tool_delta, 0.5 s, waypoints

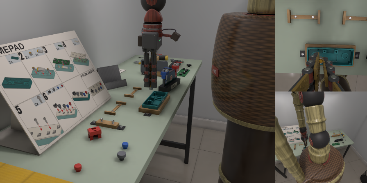R 49 282 856, -1 100 -1, 28 1 96, 7. Base. Camera 382, 0 35 94, 100 0 0

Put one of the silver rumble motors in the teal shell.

R483585522498500509499
